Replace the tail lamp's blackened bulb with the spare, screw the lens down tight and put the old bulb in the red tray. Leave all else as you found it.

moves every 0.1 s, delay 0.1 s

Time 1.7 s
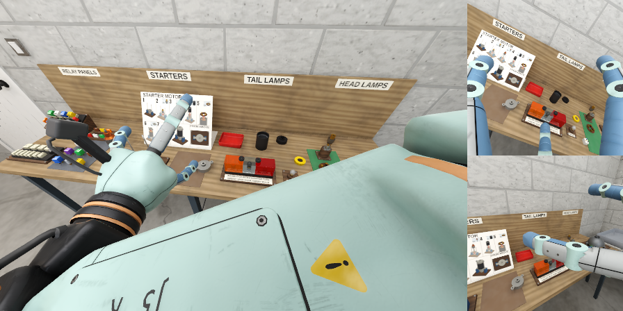C544 R471544312504507600600508495142t500418647i571541647m429541647e549511257

hold
B501502497
B504507490
B508514480
B512520470
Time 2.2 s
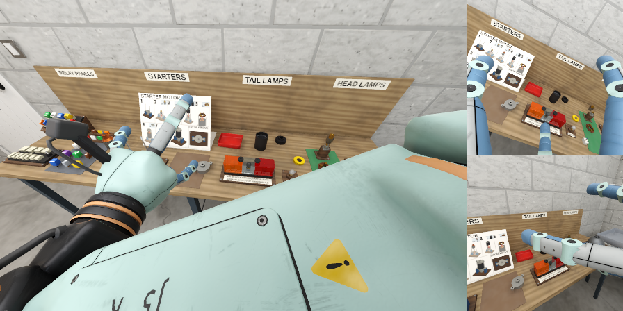C544 R471544312504507600600509495142t500418647i571541647m429541647e549511257

B515526462
B518530456
B519532452
B520532451
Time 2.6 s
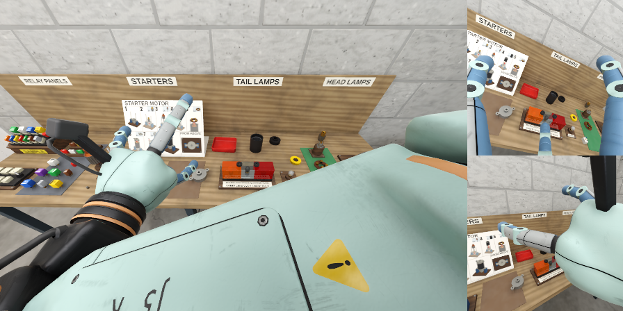C544 R472544312504507600600508495142t500418647i571541647m429541647e550511257

B519531453
B518530456
B516527460
B513522467
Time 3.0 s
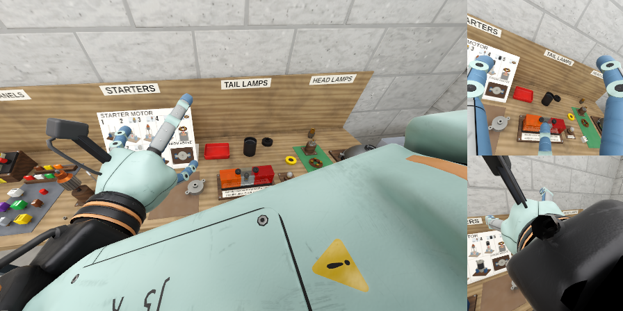C544 R472544312504507600600508495142t500418647i571541647m429541647e550511257

B509516476
B505509486
hold
hold
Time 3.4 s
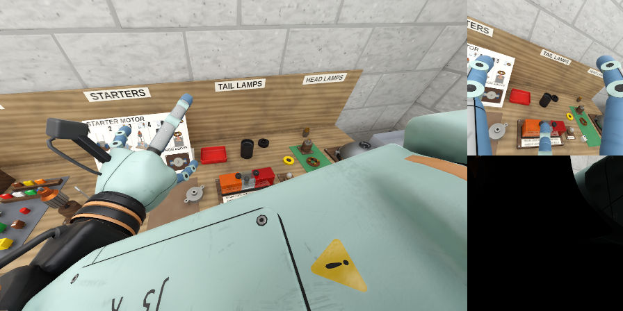C544 R472544312504507600600508495142t500418647i571541647m429541647e550511257

hold
hold
hold
hold
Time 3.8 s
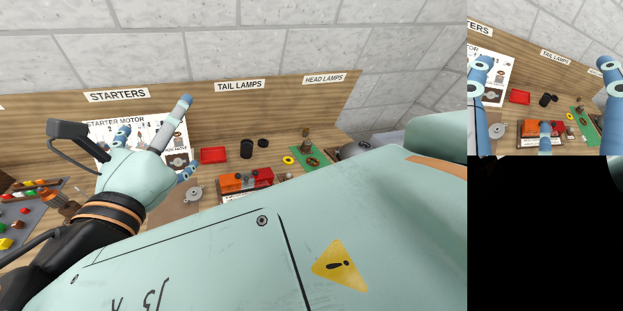C544 R471544312504507600600508495142t500418647i571541647m429541647e549511257

hold
R502504503498501511500t500508500i493496500m507496500
R504508506496502524500t500512500i490494500m510494500
R507513509493505537500t500511500i490495500m510495500
R510517511491508546500t500508499i491495499m509495499
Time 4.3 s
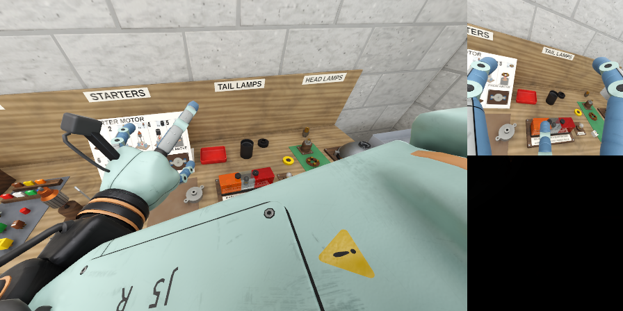C544 R472546313504510599597525493133t500425647i564537647m436537647e551511257

R510518513490511551500t500506500i491495500m509495500
R510518513490513551500t500505500i491494500m509494500
R510518513490515551500t500506500i490494500m510494500
R510518513490518551500t500507500i490494500m510494500
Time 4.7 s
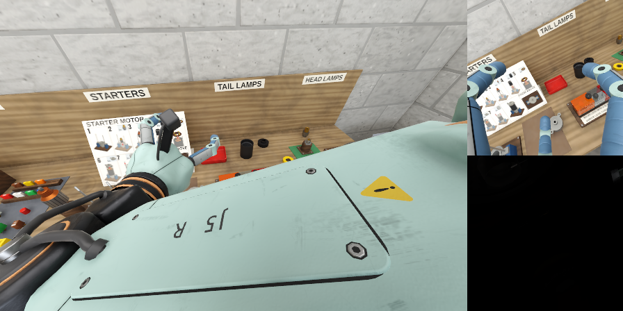C544 R477555319505530595544585471107t500435647i552530647m448530647e557511256

R510518512490520549500t500508500i490494500m510494500
R510519513490522549500t500508500i490494500m510494500
R510518513490525547500t500508500i490494500m510494500
R510518513490527547500t500508500i489494500m511494500
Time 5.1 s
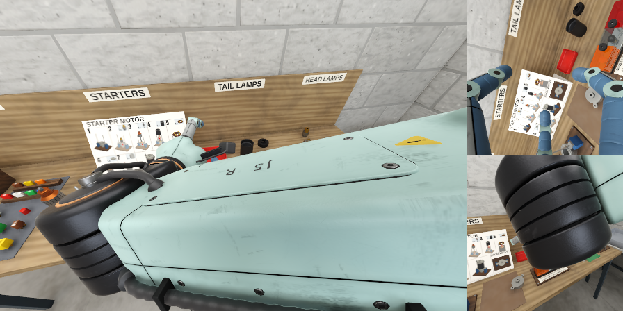C544 R481564325504548588466583456082t500445647i540523647m460523647e560511254

R510518514490530546500t500509500i489494500m511494500
R510518513490531543500t500511500i489494500m511494500
R510519513490533541500t500512500i495497500m505497500
R510519513490535540500t500512500i495497500m505497500
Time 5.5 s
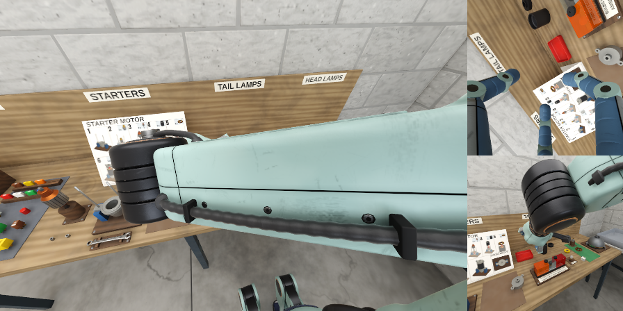C544 R485573330504563577408533478056t500457647i528516647m472516647e561510252

R510518513490537538500t500512500
R510518513490538536500t500505499i492495498m508495498
R510519514490540534500t500518493i476486488m524486488
R510519514489542533500t500506498i493496497m507496497
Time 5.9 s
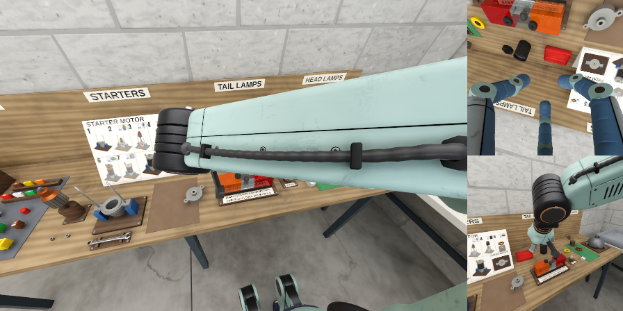C544 R490581336503577564408477532038t500469646i522512646m478512646e557510252

R510518513490542531500t500516495i485492492m515492492
R510518514490545529500t500494504i514508506m486508506
R510519513489545526500
R510519514489547524500
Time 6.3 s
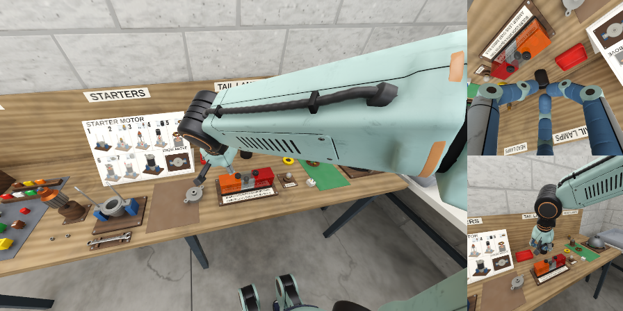C544 R494590341502588548465456582020t500478644i514508643m486508643e552511255

R510519514489548522500
R510520514489550520500
R510520514489551517500
R510519514489551515500
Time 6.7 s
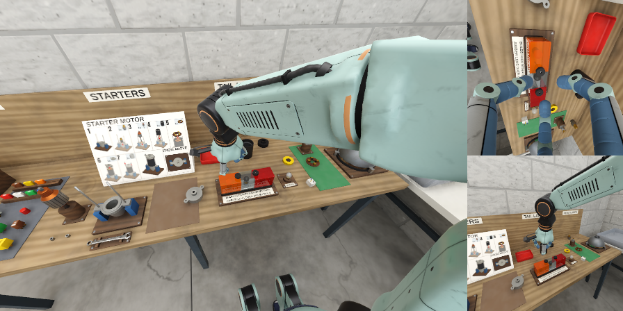C544 R498598347502595530543472586039t500472647i524514646m476514646e545513263

R511519514489552512500
R511519514489552510500
R509519514489551507500
R509518513490548505500
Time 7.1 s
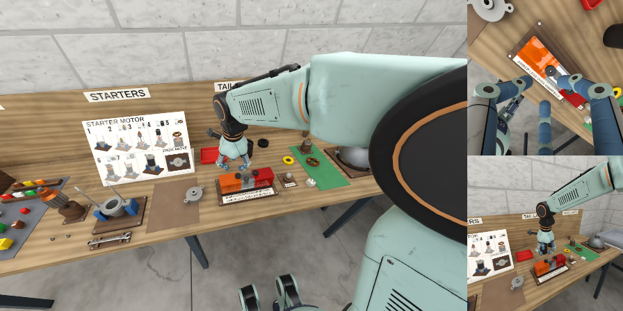C544 R503607352501599512595495532039t500472647i524514646m476514646e540517275

R508515510492539503500
R505510507494527501500
R502505503497514500500
hold
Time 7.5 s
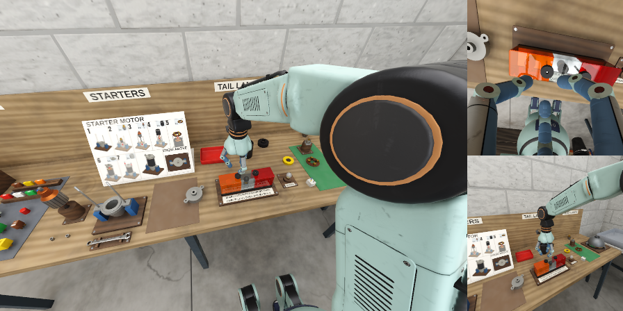C544 R505613356500600500598500481039t500472647i524514646m476514646e538521282

hold
hold
R500504500500508500500t500502500i499499500m501500500
R501508501500518500500t500501500i499500500
